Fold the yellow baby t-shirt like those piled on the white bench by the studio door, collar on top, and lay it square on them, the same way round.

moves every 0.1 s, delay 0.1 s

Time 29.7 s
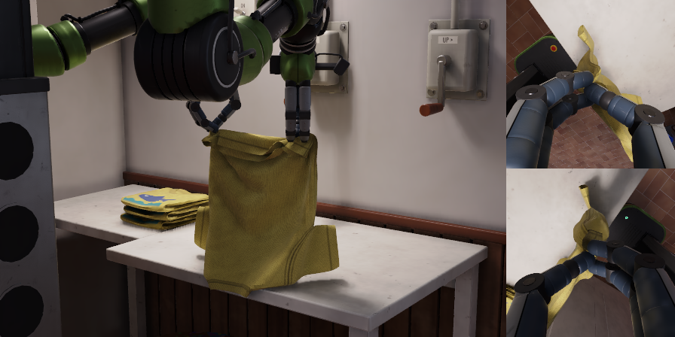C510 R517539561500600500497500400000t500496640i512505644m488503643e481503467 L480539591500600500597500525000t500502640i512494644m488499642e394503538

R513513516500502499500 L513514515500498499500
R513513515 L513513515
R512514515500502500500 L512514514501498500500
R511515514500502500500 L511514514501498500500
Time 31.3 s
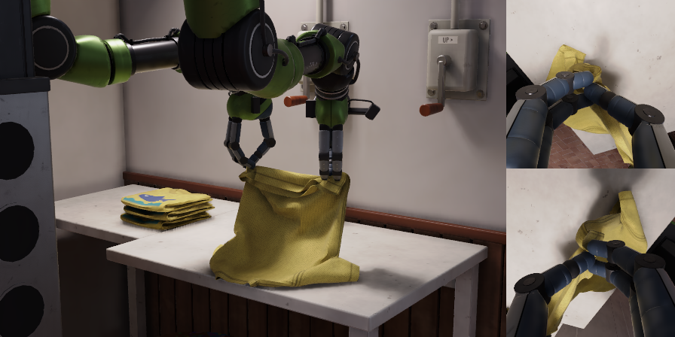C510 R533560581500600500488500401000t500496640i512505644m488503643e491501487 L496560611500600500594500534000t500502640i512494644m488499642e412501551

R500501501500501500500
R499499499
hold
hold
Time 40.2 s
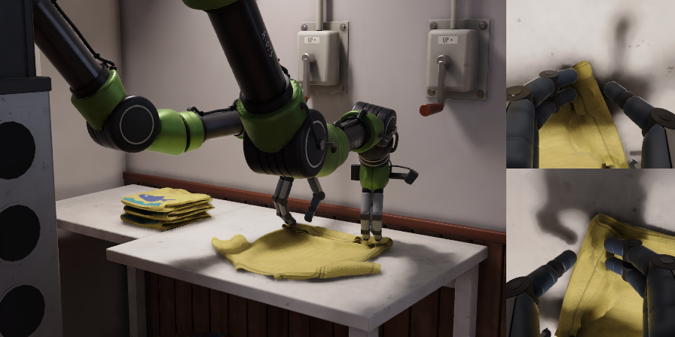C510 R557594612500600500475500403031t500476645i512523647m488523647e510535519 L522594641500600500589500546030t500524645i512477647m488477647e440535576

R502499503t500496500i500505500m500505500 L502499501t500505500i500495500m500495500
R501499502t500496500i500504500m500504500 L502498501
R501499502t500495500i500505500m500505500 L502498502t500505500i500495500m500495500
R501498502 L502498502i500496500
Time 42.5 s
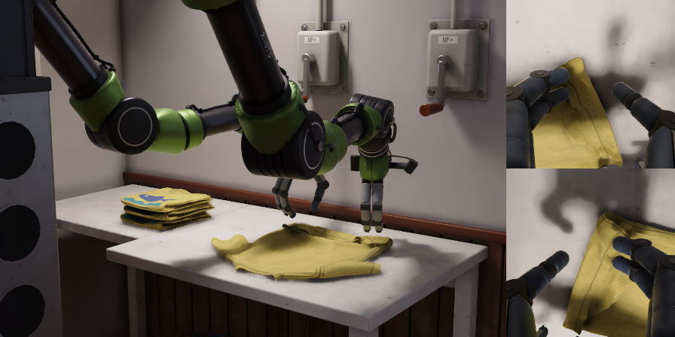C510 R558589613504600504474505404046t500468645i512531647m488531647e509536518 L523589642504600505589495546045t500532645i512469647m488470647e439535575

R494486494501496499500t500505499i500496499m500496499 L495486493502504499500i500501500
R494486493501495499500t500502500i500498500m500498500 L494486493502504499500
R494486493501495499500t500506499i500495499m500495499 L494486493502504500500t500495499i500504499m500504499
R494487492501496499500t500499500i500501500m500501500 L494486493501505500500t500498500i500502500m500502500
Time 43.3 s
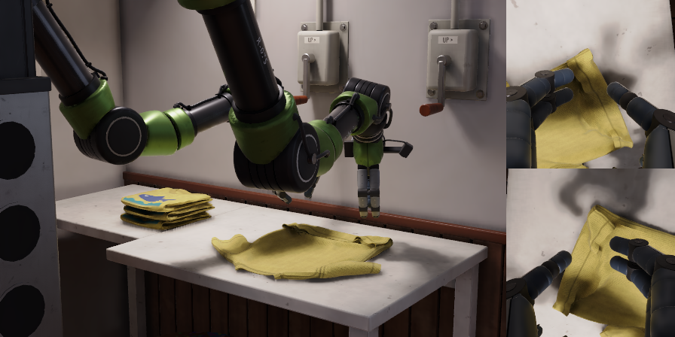C510 R555581609506600508484509402041t500471645i512528647m488528647e507540513 L520581638506599508593491537036t500527645i512474647m488474646e435539572

Lt500501501
hold
hold
R498502495499502501500t500503499i500497499m500497499 L497502496499498501500t500497500i500502500m500502500
R497505491499505502500t500510497i500492498m500492498 L495505492498496501500t500489497i500508498m500508498
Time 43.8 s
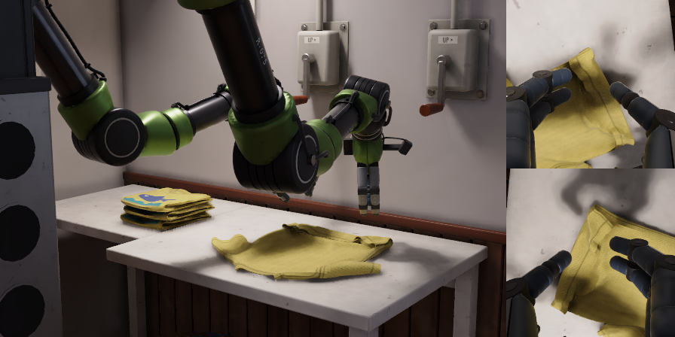C510 R555580609507599508485509402041t500471646i512528647m488528647e506540513 L520580637507599508593491536040t500529646i512472646m488472646e434539571

R496508487498506502500t500504499i500497499m500497499 L493508489498495502500t500497499i500502500m500501500
R496509486498507502500t500513497i500490498m500490498 L492508489497495502500t500488496i500509498m500509498
R496509486498506502500t500500502i500499501m500499501 L492508489497495502500t500501501i500501501m500501501
R496510486498506503500t500505499i500496499m500496499 L492509489497495502500t500495499i500504499m500504499
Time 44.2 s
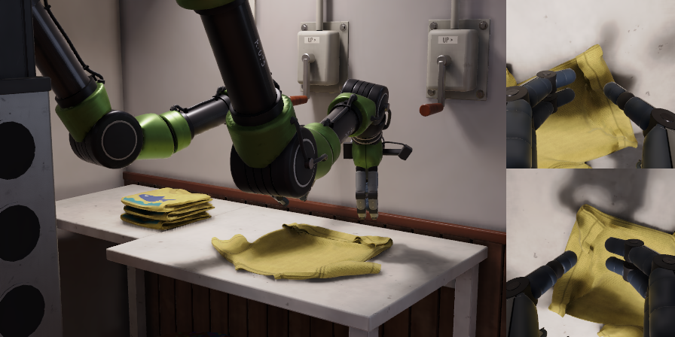C510 R554582606505600505479506402027t500478644i512522646m488522645e505541511 L518582635505600506591493541028t500522644i512477646m488476646e433541570

R496509486497506503500t500514495i500488497m500488497 L493509489497495502500t500486495i500512497m500512497
R496509486497507503500t500502500i500499500m500499500 L493509489497495502500t500499502i500503501m500503501
R496509485497507502500t500509497i500492498m500492498 L493508489497494502500t500504503i500498502m500498502
R496509486498506502500t500496503i500502502m500502502 L492509489498494502500t500499501i500502500m500502500
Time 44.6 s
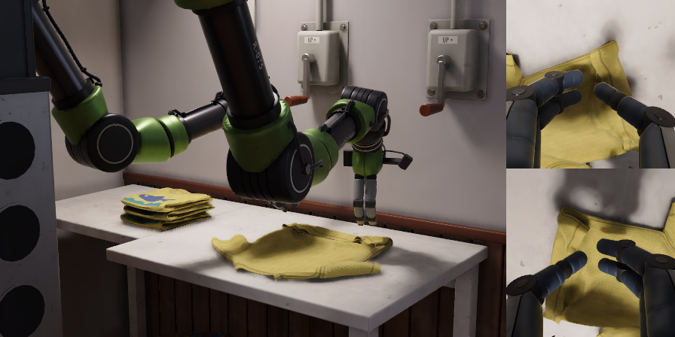C510 R553586601502600502472503404008t500489641i512514644m488514644e504542508 L515586631502600502589497546009t500512642i512485644m488485644e432542568

R497510489498504502500t500494503i500503502m500503502 L494511491498496502500t500503501i500499501m500499501
R497512493499502501500 L495513494
R497514496 L497514496
R497515497 L497514497
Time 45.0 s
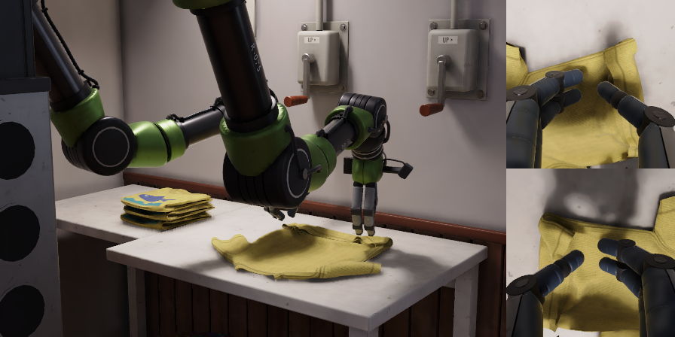C510 R552589597500600500466500406017t500483645i512517646m488517646e503544506 L513589628500600500586500550017t500517645i512483646m488483646e430543566

R497514497 L497514497
R497513497t500499500 L497513497
R498509498 L498509498
hold
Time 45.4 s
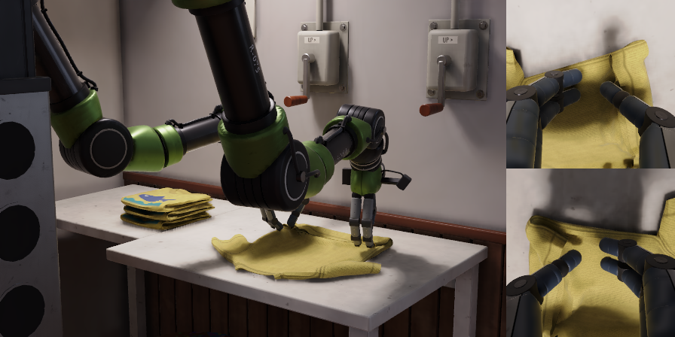C510 R551594596500600500466500406019t500481645i512518646m488518646e502544505 L513594627500600500586501551019t500519645i512483647m488482647e429543565

L499501499
hold
hold
hold
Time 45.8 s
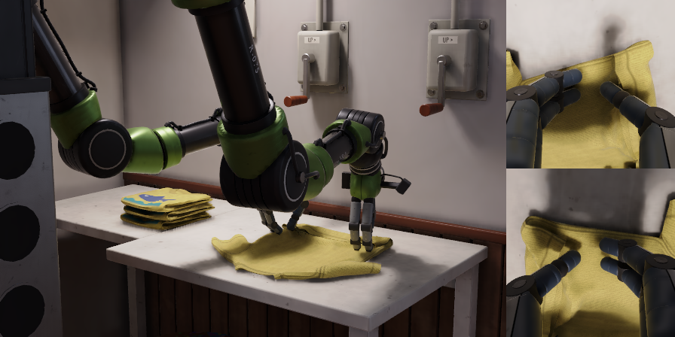C510 R551596596500600500466500406020t500481645i512518646m488518646e502544505 L512596627500600500586501550019t500519645i512483647m488482647e429544565

hold
R499500499 L500500499
R499501499 L500501499
R499502499 L500502499
hold
R500501499 L499501500
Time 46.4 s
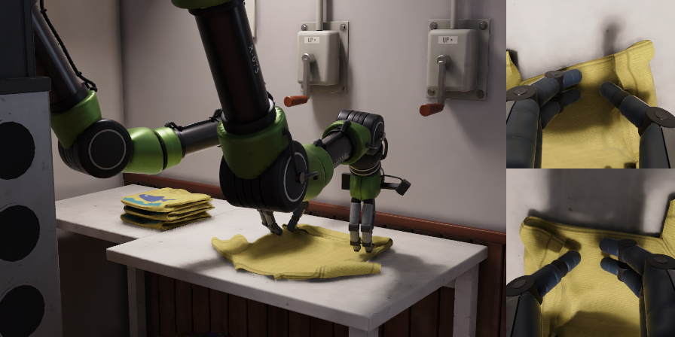C510 R551596596500600500466500406020t500481645i512518646m488518646e502545505 L513596627500600500586501550019t500519645i512483647m488482647e429544565

R500501499 L499501500
R500502499 L499502500
L499502499
R499501500 L499502499
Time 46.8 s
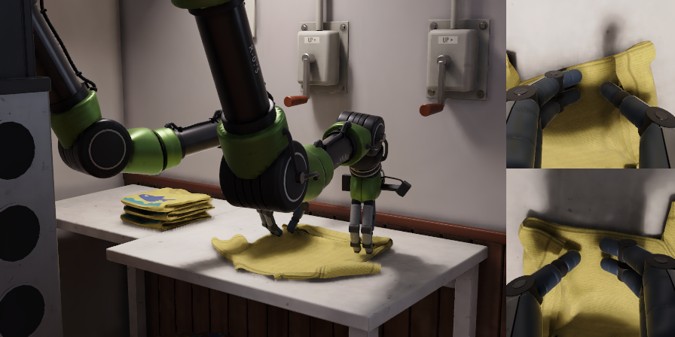C510 R551597596500600500466500406020t500481645i512518646m488518646e502545504 L513597627500600500586501550019t500519645i512483647m488482647e429544565

R499501500
L499501499
Rt500498500i500503500m500503500 L500501500t500503500i500497500m500497500
R500500501 L501502500
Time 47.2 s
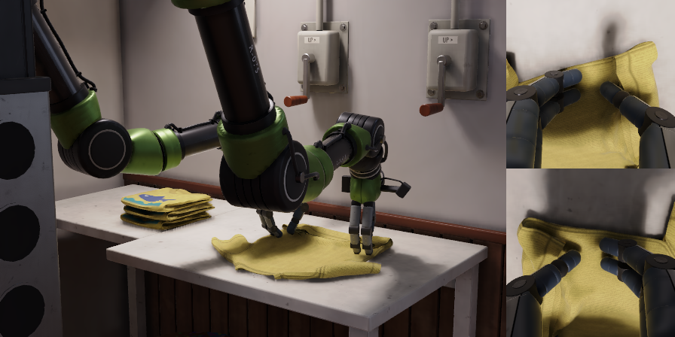C510 R551597596500600500466500406020t500481645i512518646m488518646e502545505 L512598627500600500586501550019t500519645i512482647m488482647e429544565

R500501502t500495500i500505500m500505500 L502502501t500505500i500495500m500495500
R501501503 L503502501
R501500503t500495500i500505500m500505500 L503501501t500505500i500495500m500495500
R501499503 L503501501
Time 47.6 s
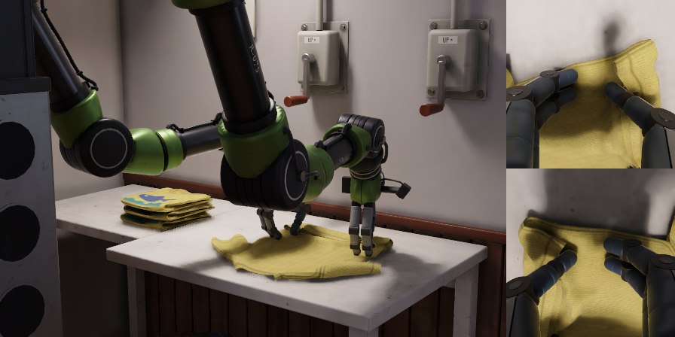C510 R551598597500600500466500406029t500476645i512522646m488522646e502544505 L513599628499600500586501550029t500523645i512478647m488478647e430543565

R501500503t500495500i500505500m500505500 L503501501t500506500i500494500m500494500
R500501503 L503501501i500494500m500494500
R501501503t500495500i500505500m500505500 L502500501t500507500i500492500m500492500
R501501503 L502500501t500507501i500493500m500493500
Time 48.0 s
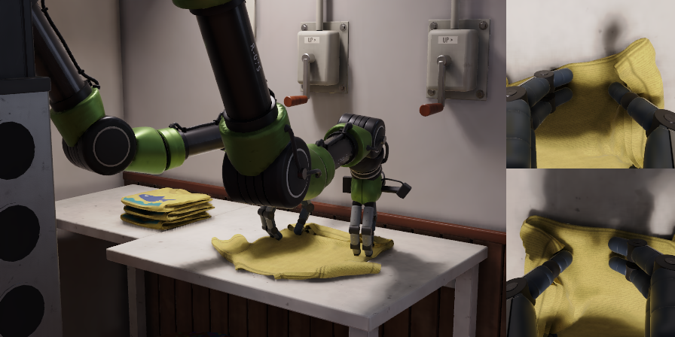C510 R552598598500600500466500406039t500471645i512527646m488527646e503544506 L514599628500600500586501550038t500528645i512473646m488473646e431542566

R501501503t500495500i500505500m500505500 L502501501t500509501i500491500m500491500
R501502503 L502501501t500507500m500493500
R501502503t500495500i500505500m500506500 L502501501t500509500i500491500m500491500
R501501503t500495500i500505500m500505500 L503501501t500509500
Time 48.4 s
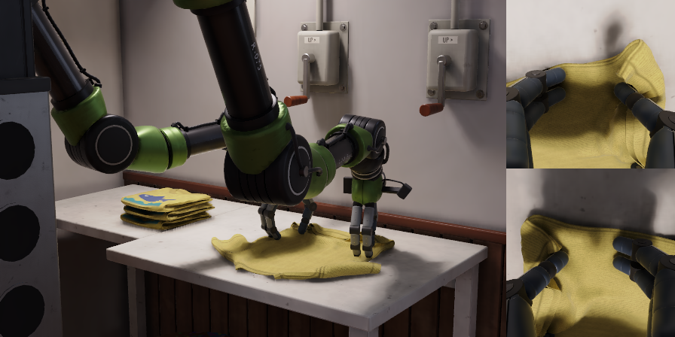C510 R552599600500600500466500406048t500467645i512532646m488532646e504543507 L515599629500600500586500550053t500535645i512465646m488465646e432542567

R501501503t500492500i500507500m500507500 L503501501t500510500i500492500m500492500
R501501502t500493500i500507500m500507500 L503501501
R500501502t500491500i500509500m500509500 L503501502t500510500i500492500m500492500
R500501502t500493500m500508500 L503500502t500509500
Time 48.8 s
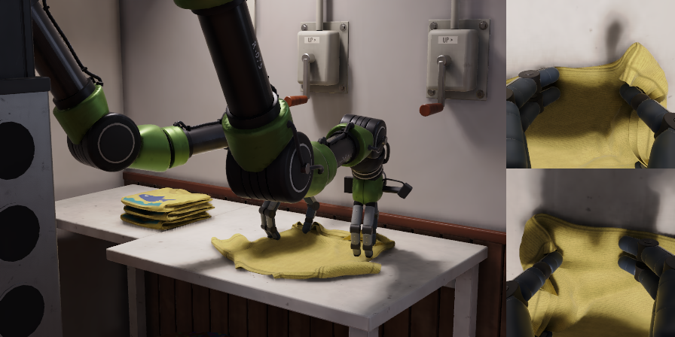C510 R553599601500600500466500406061t500460645i512538646m488538646e504542509 L516599629500600500586501550065t500541645i512458646m488459646e433541568

R500501502t500492500i500509500m500509500 L503500502t500511500i500493500m500491500
R501501503t500493500i500508500m500508500 L503500501i500496500
R501501503t500492500i500509500m500509500 L503500501t500509499i500498500m500492500
R501501502i500508500 L503501501t500503500i500501500m500498500
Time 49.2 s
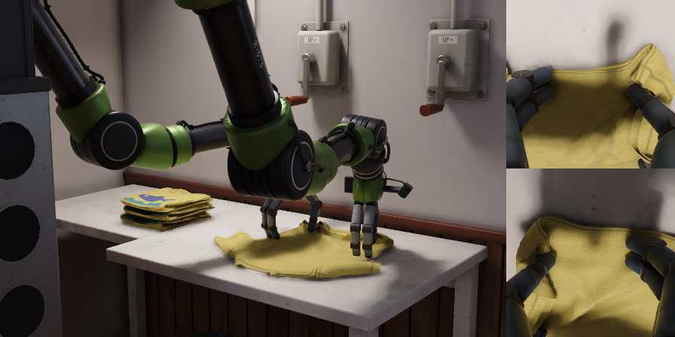C510 R553599602500600500466500406077t500452645i512545646m488546646e505542510 L518599630500600500586501550080t500549645i512452646m488452646e434541568

R501501502t500493500i500509500m500508500 L503501501t500503500m500498500
R501501502 L503500501t500500501m500500501
R501501502t500494499i500508500m500508500 L503500501t500501500i500498500m500499500
R500501502t500498500i500502500m500502500 L503501501i500497500m500498500
